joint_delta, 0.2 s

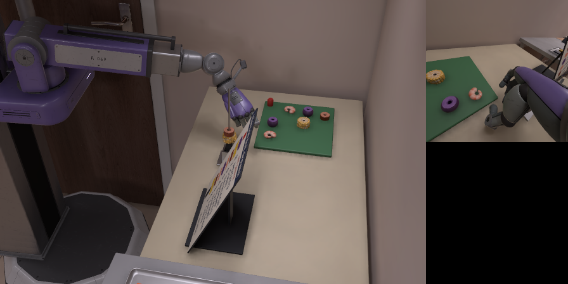R joints -10 80 67 -35 -52 91, 716 41 75, 32 19 -93, 51 -86 0, 24, tips 16 19 106, 16 78 106, 6 36 86, -8 31 78, -18 32 70. Torso joints 628. Base. Camera 804 -1246 1030, -13 77 -63, 99 15 -3

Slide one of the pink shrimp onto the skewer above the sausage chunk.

R521485517548573397498t501500500i500500499m500500501r500500499l500500501 B500500500
